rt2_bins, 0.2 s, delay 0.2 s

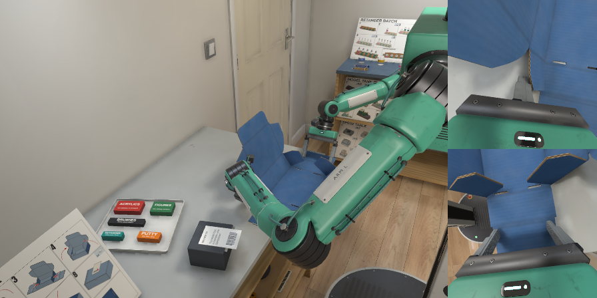R 432 -197 838, 2 45 -89, 100 -2 1, 104. L 558 178 848, 15 -50 -85, -99 -2 -17, 0. Base. Camera 63 1026 1649, 49 -71 -52, -85 -53 -7

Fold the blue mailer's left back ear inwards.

0 128 128 128 128 128 128 15 112 119 140 136 125 129 255 128 128 128
